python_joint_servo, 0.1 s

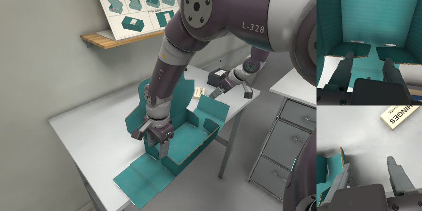R joints 12 41 23 106 -20 -23 6, 519 -260 1017, 55 2 -84, 3 -100 0, 62. L joints -7 39 36 78 0 25 -86, 483 137 986, 4 0 -100, -100 5 -4, 54. Torso joints 879. Base. Camera 160 417 1466, 61 -54 -58, -67 -74 -2
right.servo_j([0.215, 0.707, 0.393, 1.857, -0.348, -0.406, 0.112])
right.gripper.move(0.062)
left.servo_j([-0.120, 0.678, 0.631, 1.354, -0.005, 0.440, -1.495])
left.gripper.move(0.054)
torso.move(0.879)
base.move(0.000, 0.000, 0.000)

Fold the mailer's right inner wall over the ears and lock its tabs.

right.servo_j([0.100, 0.621, 0.402, 1.909, -0.216, -0.376, 0.083])
right.gripper.move(0.070)
left.servo_j([-0.119, 0.700, 0.631, 1.342, -0.006, 0.443, -1.495])
left.gripper.move(0.055)
torso.move(0.878)
